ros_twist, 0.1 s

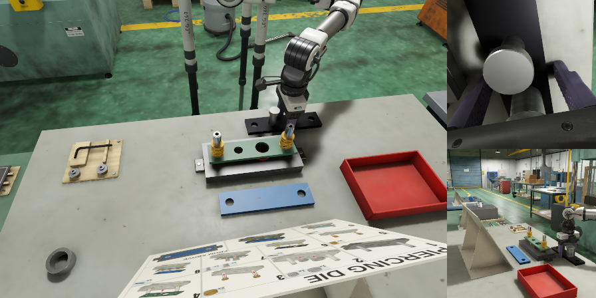R 651 97 13, 0 0 -100, -100 1 0, 72. Base. Camera 1161 -161 568, -61 9 -78, 15 99 -1

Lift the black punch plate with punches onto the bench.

twist: {linear: {x: 0.000, y: 0.000, z: 0.000}, angular: {x: 0.00, y: 0.00, z: 0.00}}
gripper: {position: 0.074}
cmd_vel: {linear: {x: 0.000, y: 0.000}, angular: {z: 0.00}}
